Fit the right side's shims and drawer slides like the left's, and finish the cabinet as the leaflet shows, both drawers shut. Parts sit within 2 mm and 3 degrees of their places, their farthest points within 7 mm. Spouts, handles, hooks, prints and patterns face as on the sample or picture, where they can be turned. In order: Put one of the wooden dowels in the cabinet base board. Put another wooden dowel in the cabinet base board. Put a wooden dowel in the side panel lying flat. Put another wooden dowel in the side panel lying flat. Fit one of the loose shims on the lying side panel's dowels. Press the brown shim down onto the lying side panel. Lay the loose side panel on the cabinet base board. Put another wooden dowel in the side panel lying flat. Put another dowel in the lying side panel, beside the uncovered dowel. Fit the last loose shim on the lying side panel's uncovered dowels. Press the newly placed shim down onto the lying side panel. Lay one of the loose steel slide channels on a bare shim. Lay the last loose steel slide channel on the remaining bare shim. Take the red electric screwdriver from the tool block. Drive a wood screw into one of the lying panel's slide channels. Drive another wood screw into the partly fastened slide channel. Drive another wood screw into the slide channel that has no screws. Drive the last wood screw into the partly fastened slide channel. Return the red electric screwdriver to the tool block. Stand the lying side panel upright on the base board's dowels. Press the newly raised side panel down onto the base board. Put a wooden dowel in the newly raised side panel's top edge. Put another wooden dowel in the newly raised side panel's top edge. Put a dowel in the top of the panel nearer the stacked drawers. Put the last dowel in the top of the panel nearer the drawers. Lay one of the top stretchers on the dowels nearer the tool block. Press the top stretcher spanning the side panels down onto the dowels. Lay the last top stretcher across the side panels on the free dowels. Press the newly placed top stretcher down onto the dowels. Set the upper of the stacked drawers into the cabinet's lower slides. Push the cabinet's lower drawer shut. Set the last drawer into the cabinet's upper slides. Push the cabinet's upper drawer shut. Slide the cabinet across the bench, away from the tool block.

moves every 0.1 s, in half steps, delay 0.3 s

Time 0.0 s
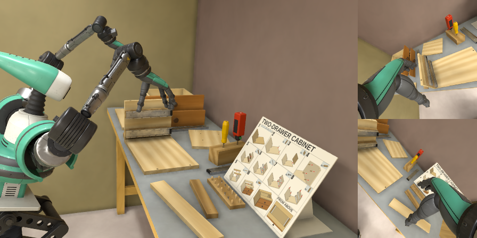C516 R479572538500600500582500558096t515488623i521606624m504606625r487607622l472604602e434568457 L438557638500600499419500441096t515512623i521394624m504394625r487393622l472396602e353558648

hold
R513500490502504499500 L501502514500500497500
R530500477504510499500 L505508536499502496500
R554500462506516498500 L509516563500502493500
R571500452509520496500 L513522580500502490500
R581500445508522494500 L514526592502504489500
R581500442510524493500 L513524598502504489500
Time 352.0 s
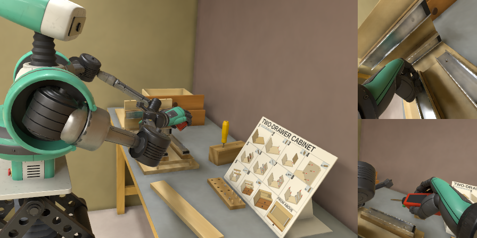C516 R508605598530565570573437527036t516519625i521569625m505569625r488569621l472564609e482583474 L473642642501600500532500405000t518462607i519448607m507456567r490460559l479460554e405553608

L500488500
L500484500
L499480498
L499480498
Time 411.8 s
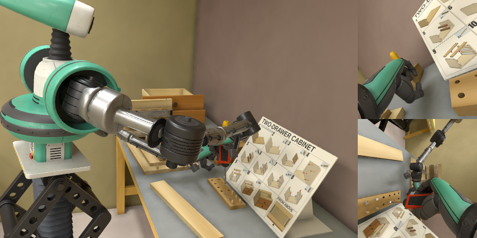C516 R545613535527581552412499547035t506517624i519566624m505569624r489572621l471566609e503564438 L547646588560569540442572462010t517471606i518435608m507456574r490460566l479461560e426605585

R498498501
hold
R498500501
R498500501m500487496l501498500
R498502501
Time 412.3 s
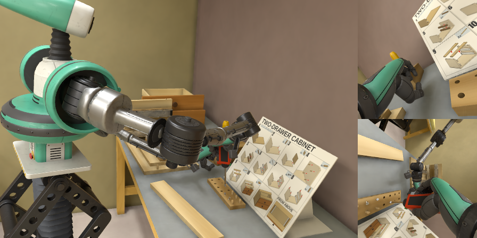C516 R545613535527581552412499547035t506517624i519566624m505569624r489572621l471566609e503564438 L547646588560569540442572462010t517471606i518435608m507456574r490460566l479461560e426605585

R500502500
hold
hold
hold
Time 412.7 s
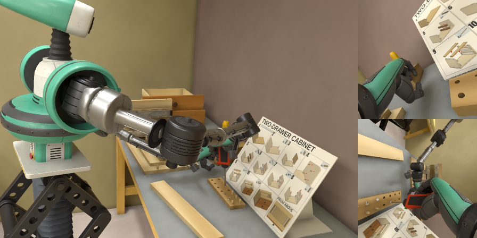C516 R545614535527581552412499547035t506517624i519566624m505569624r489572621l470566609e503564438 L547646588560569540442572462010t517471606i518435608m507456574r490460566l479461560e426605585

R499496498
R499492498
R499486498
R498482497
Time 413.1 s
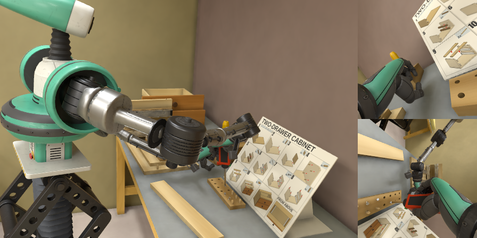C516 R545614535527581552412499547035t506517624i519566624m505569625r489572621l470566609e503564438 L547646588560569540442572462010t517471606i518435608m507456574r490460566l479461560e426605585

R495480496
R496482498e499490496
R499484498e500488497
R500488500
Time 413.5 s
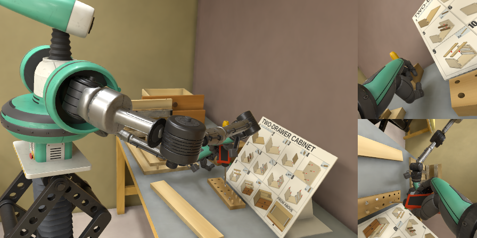C516 R545611535527581552412499547035t506517624i519566624m505569625r489572621l471566609e503563437 L547646588560569540442572462010t517471606i518435608m507456574r490460566l479461560e426605585

hold
hold
hold
R497484502 L500474500499498498500
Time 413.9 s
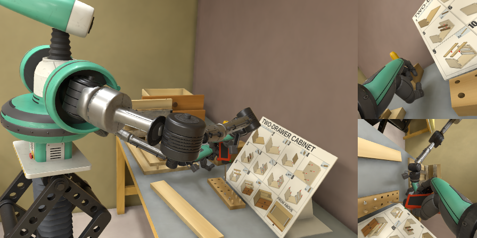C516 R544609535527581552412499547035t506517624i519566624m505569625r489572621l471566609e503562437 L547646588560569540442572462010t517471606i518435608m507456574r490460566l479461560e426605585

R492474509500498500500 L497448502499496496500
R475472526497494500500 L484426512498496494500
R456478545496490501500 L466424525500494493500
R438476564494486502500t504547482r500495499l502500500 L443440545498492491500e448508561
R427474577492484503500 L425464561498492491500
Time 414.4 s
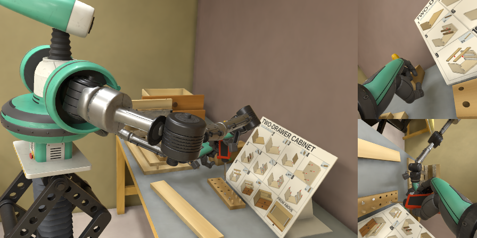C516 R544607536527581552412499547035t506517624i519566624m505569625r489572621l471566609e503561438 L547639588561569541444573461010t517471606i518435608m507456574r490460566l479461560e424605589

R422474583492484503500e524492562 L414486569497494492500
R421474581492482503500t504547483i501477490m500487495l502497500e522488566 L413494570498494491500
R420474580492482503500e519488573 L411498569498494491500
R423474580492482503500e517490580 L413500567500494493500
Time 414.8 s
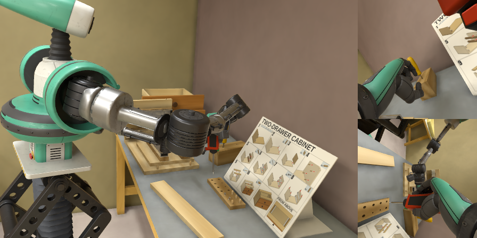C516 R531603549520584550407500537035t505517624i519566624m505569625r488572621l471567610e507561448 L534628598562566543450575457010t517471606i518435608m507456574r490460566l479461560e410607601

R424474582492484503500l501500500e513490588 L413500567498494494500
R423474580492484503500e508488591 L414502569498494494500
R421474581491482502500e501484592 L414500569498494491500
R421474581491482502500i500478491l502498500e494484599 L413502567498494491500
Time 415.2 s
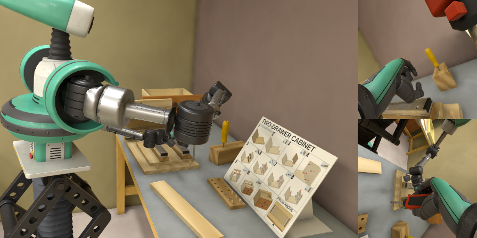C516 R515598566512588547403499525035t505516624i520565624m504568624r488572621l471566610e511559464 L517628612564563544456577454010t517471606i518435608m507456574r490460566l479461560e393606612

R421474581491482502500e486484605 L415500566500494493500
R425476576493484500500e480484600 L421500564500494493500
R438488561494488499500e478490581 L432502553499494496500
R458502544496492501500e480496557 L448500541499496496500
